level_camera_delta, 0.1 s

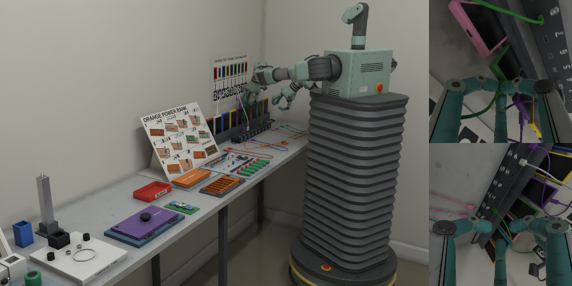R 363 505 2415, -57 74 36, -63 -67 40, 30, tips 0 -23 133, 20 11 132, -20 11 133. L 197 512 2516, -32 93 21, 78 38 -49, 6, tips 0 8 132, 12 -6 134, -11 -5 134. Base. Camera 679, 0 29 96, 100 0 0

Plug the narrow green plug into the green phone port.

R500500500t500500500i500500500m500500500 L500499500500500500494t500491493i485508489m515508489 B500500500
